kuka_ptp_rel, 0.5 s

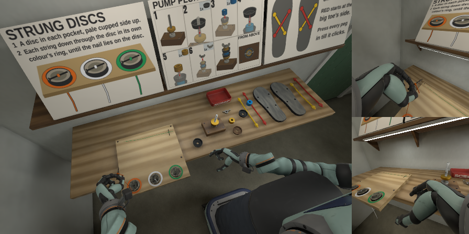R joints 14 7 -59 100 7 -50 99, 319 160 63, -5 76 -65, 100 7 0, 39, tips 13 4 105, 12 75 105, 5 37 62. L joints -57 72 36 122 35 -26 127, 334 533 242, 67 -38 -64, -50 -87 0, 0, tips 15 -33 90, 16 -43 92, 6 -37 54. Torso joints 323. Base. Camera 142 363 802, 53 -12 -84, -30 -95 -4

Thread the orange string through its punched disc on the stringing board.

R: GRIP(39.0)
